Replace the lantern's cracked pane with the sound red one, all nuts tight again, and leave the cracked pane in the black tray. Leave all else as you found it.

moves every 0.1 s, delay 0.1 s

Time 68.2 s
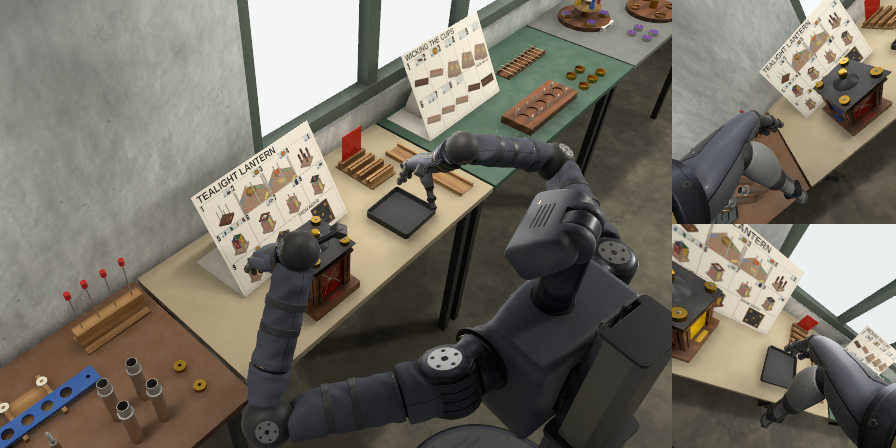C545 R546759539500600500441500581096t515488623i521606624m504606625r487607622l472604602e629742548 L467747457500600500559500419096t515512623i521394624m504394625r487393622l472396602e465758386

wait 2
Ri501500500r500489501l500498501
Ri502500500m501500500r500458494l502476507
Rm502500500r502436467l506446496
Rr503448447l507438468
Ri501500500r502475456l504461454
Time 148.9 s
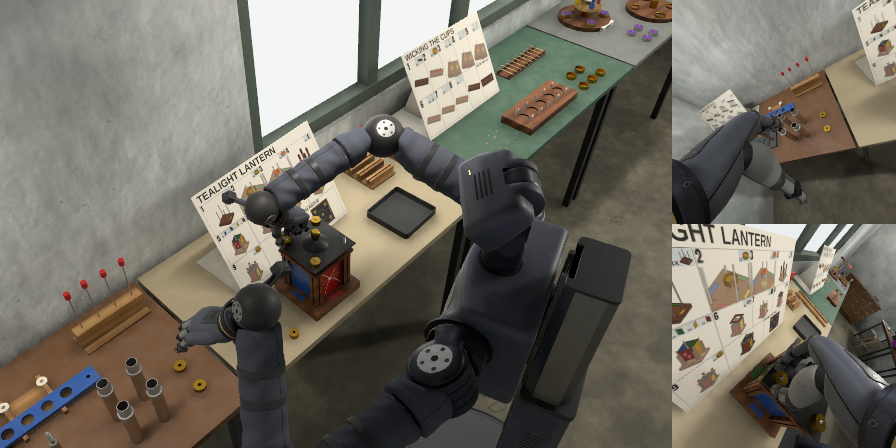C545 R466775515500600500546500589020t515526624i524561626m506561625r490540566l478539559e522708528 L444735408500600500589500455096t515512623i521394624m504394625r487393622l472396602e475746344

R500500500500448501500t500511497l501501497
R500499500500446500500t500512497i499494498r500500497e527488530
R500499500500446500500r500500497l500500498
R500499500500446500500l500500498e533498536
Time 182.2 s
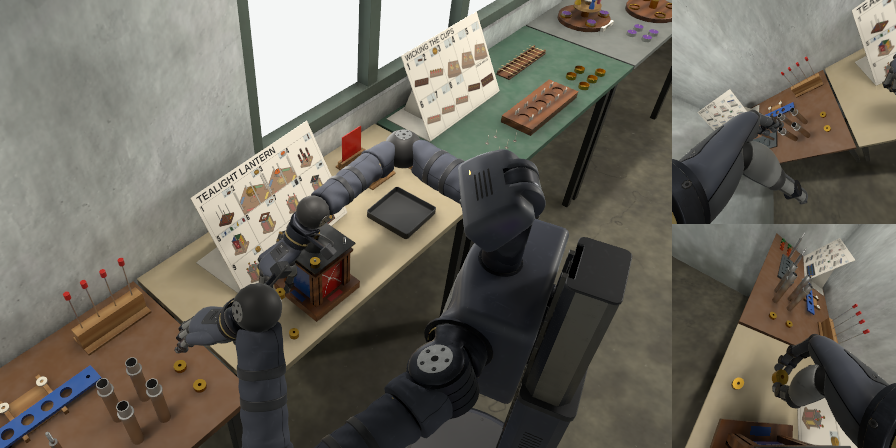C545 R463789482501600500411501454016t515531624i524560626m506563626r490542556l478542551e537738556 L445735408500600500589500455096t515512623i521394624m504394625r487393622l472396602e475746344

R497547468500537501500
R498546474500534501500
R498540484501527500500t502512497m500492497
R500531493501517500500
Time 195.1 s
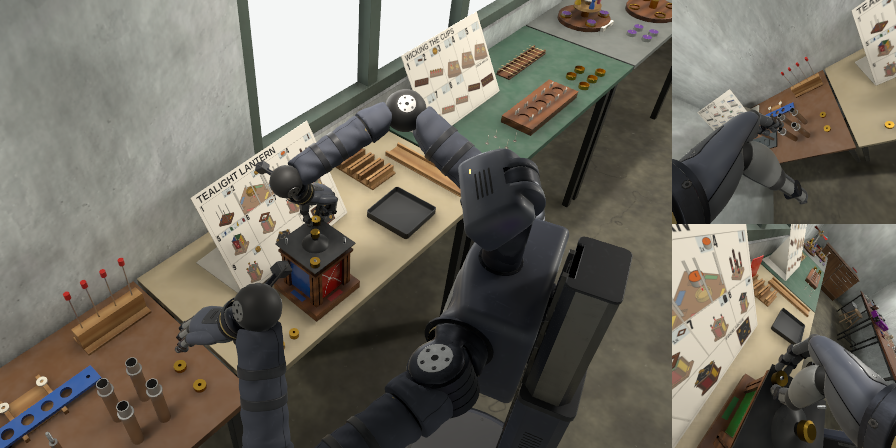C545 R483775533500600500564500577021t515526624i524561625m506563625r490541566l479539559e535701543 L445735408500600500589500455096t515512623i521394624m504394625r487393622l472396602e475746344

R500500500499452500500t500505499i499498499m500497499e522488514
R501500500500447500500t500509498i499497498m500495498r500500498l500501498
R501500499500446501500t501514497i498495498m500493498r500500497l501500497
R501500500500446501500t500513497i499494498m500495498e538498526
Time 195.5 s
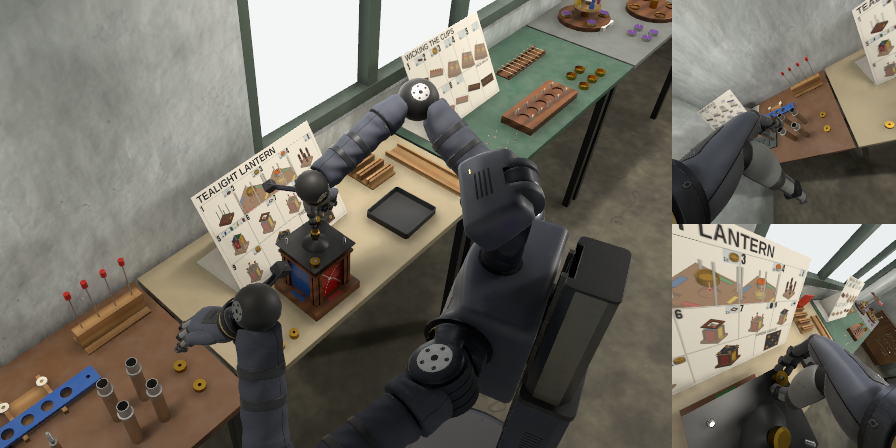C545 R483775533500600499504501600018t516527624i524560626m506561625r490541565l479539559e544697549 L444735408500600500589500455096t515512623i521394624m504394625r487393622l472396602e475746344

R501499501500447500500t499512497i499493498m500494498r500500497l501500498
R501499501500447500500r500500497l500500498
R501500501500447501500l500500498e545515528
R502500501499450501500t498512497r500500497l500500498
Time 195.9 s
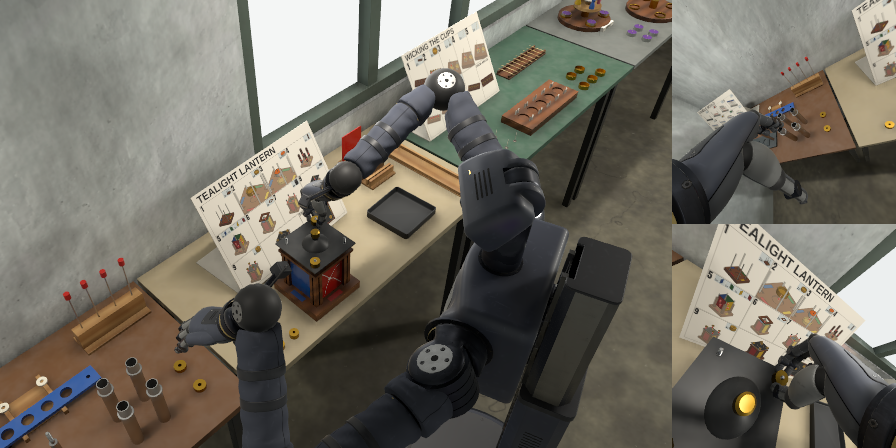C545 R483775533501600500431501572017t517529624i524560626m506561625r490540562l479539556e561699561 L444735408500600500589500455096t515512623i521394624m504394625r487393622l472396602e475746344

R502500501499453500500
R501500502499457500500r500501497l500501498e527514513
R501500502499462501500
R501500502499465501500e512519509
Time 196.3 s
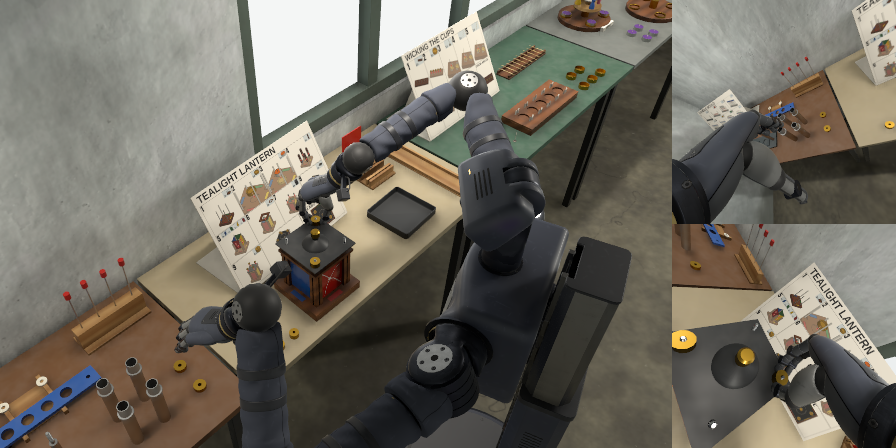C545 R483775532501600500400501510016t516529624i524560626m506561625r491540559l479540553e575705569 L444735408500600500589500455096t515512623i521394624m504394625r487393622l472396602e475746344

R500500502499465500500t498511497r499501498l500501498e506531511
R500500502499464500500e500539511
R500500503499463500500e493541508
R500500503499460500500r500502499l500501500e486540504
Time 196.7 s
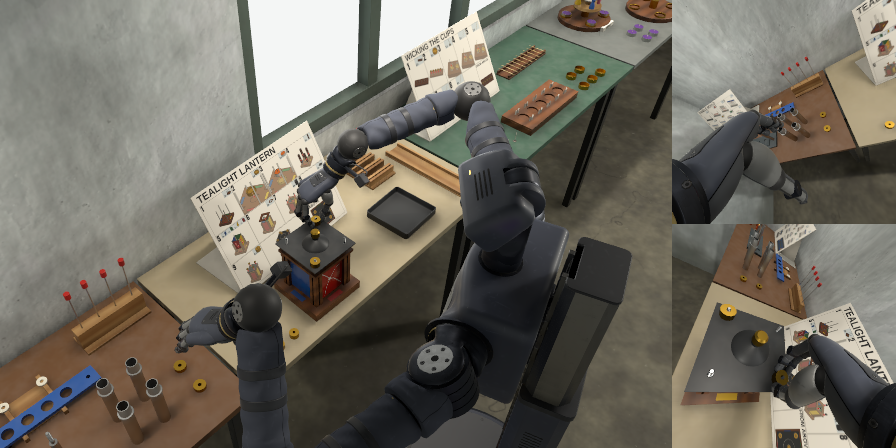C545 R483775532500600500409500458016t516529624i524560626m506562625r490542556l478541551e577717573 L445735408500600500589500455096t515512623i521394624m504394625r487393622l472396602e475746344

R500500503499454500500
R499500503499455500500
R499500502499463500500
R499499502499476499500
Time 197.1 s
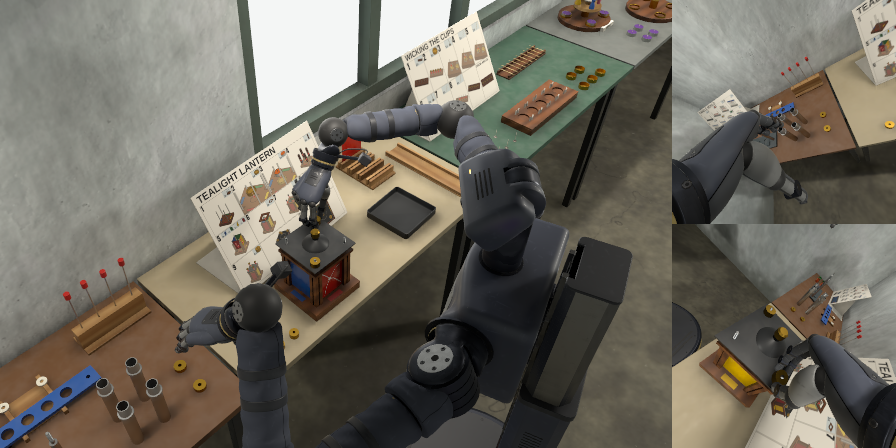C545 R483775532500600500453500412017t516530624i524560626m506562625r490543556l478542551e569729573 L445735408500600500589500455096t515512623i521394624m504394625r487393622l472396602e475745344

R499499502499489499500
hold
hold
R500500501500500500500
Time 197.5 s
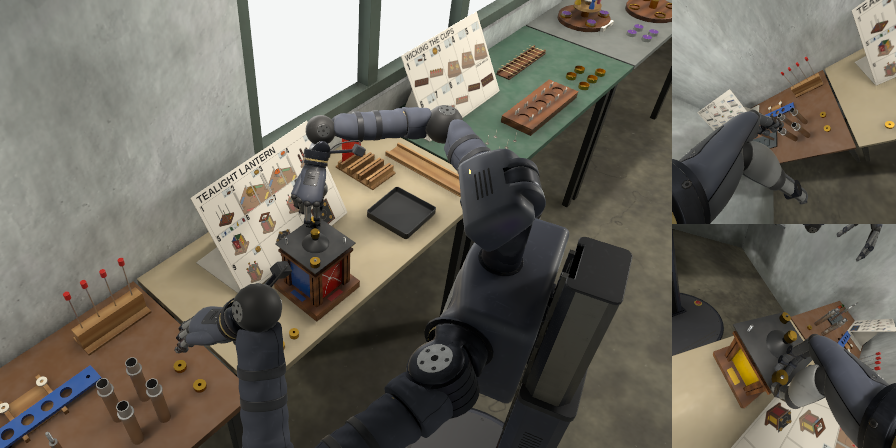C545 R483774533499600500474500404017t516530624i524560626m506562625r490543556l478542551e563730571 L445735408500600500589500455096t515512623i521394624m504394625r487393622l472396602e475746344

Rt497510497m500492497
hold
hold
R499500501499504499500t498509498i499494498m500493497
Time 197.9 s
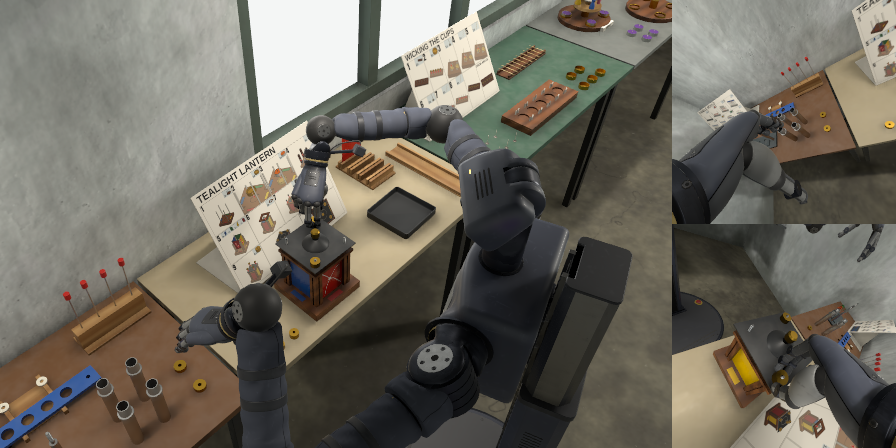C545 R483775532499600500474500403017t515530624i524560626m506562625r490543556l478542551e563730571 L445735408500600500589500455096t515512623i521394624m504394625r487393622l472396602e475745344

R498500501499509499500t499504499i500498499m500497499
R498500502500518499500t501500500i500501500m500501500
R499500502500528499500t500499500i500503500m500502500
R500500501500537499500t500497500i499503500m500503500e527491507
